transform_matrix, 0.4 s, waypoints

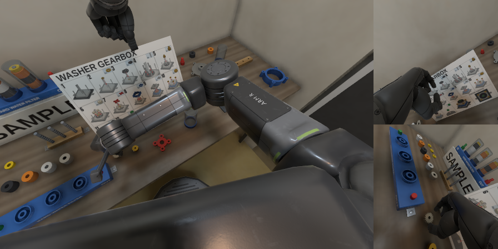R 298 222 44, 6 -3 -100, 43 90 0, 21, tips 15 22 124, 15 72 125, 6 43 74, -10 40 66, -21 39 59. L 458 59 343, 0 -1 -100, -91 -42 0, 6, tips 17 -32 106, 18 -62 108, 6 -44 75, -10 -40 66, -22 -39 59. Base. Head -12 59. Camera 71 -12 566, 48 -11 -87, -21 -98 1
right matrix: -0.900 0.431 0.063 0.298 0.429 0.902 -0.034 0.222 -0.072 -0.004 -0.997 0.044; gripper: 0.021; thumb: 0.015 0.022 0.124; index: 0.015 0.072 0.125; middle: 0.006 0.043 0.074; ring: -0.010 0.040 0.066; little: -0.021 0.039 0.059
left matrix: 0.422 -0.907 0.002 0.458 -0.907 -0.422 -0.009 0.059 0.009 0.002 -1.000 0.343; gripper: 0.006; thumb: 0.017 -0.032 0.106; index: 0.018 -0.062 0.108; middle: 0.006 -0.044 0.075; ring: -0.010 -0.040 0.066; little: -0.022 -0.039 0.059
base: 0.000 0.000 0.000
head: -0.208 1.027

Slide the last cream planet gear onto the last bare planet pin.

right matrix: -0.900 0.432 0.063 0.298 0.430 0.902 -0.034 0.222 -0.072 -0.003 -0.997 0.018
left thumb: 0.017 -0.032 0.107; middle: 0.006 -0.043 0.074; little: -0.021 -0.039 0.059
